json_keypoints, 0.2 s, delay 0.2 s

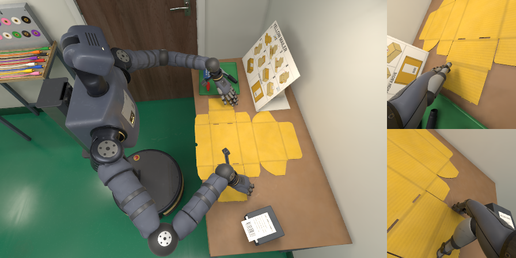R 540 -286 875, -19 3 -98, 98 -11 -19, 96, tips 15 -12 123, 21 106 124, 4 109 124, -13 107 122, -28 104 102. L 552 245 865, -14 23 -96, -75 61 26, 30, tips 56 -104 74, 27 -143 98, 4 -155 100, -17 -145 97, -40 -120 88. Base. Camera 360 -575 1901, 2 51 -86, 99 -10 -4
{"right": {"points": [563.2, -288.8, 993.2, 483.9, -279.5, 886.4, 597.1, -292.0, 864.3], "thumb": [15.0, -12.0, 123.1], "index": [21.1, 105.7, 124.2], "middle": [4.2, 109.2, 124.4], "ring": [-12.5, 106.7, 121.6], "little": [-28.1, 104.4, 102.2]}, "left": {"points": [569.1, 218.2, 980.4, 533.2, 260.5, 871.1, 570.3, 230.1, 858.4], "thumb": [55.7, -104.1, 74.1], "index": [26.8, -142.5, 98.4], "middle": [4.0, -154.9, 100.1], "ring": [-17.3, -145.0, 97.3], "little": [-39.6, -120.4, 88.5]}, "base": [0.0, 0.0, 0.000]}

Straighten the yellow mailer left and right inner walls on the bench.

{"right": {"points": [534.7, -286.9, 991.0, 453.3, -279.7, 885.8, 566.4, -289.0, 861.6], "middle": [4.1, 104.2, 126.2]}, "left": {"points": [528.1, 219.2, 978.8, 490.2, 260.4, 869.9, 527.0, 231.8, 857.0], "thumb": [55.4, -103.8, 74.0], "index": [28.1, -146.2, 91.6], "middle": [4.9, -151.0, 104.3], "ring": [-17.3, -145.1, 97.2], "little": [-39.8, -122.4, 85.8]}, "base": [-0.1, 0.0, 0.000]}
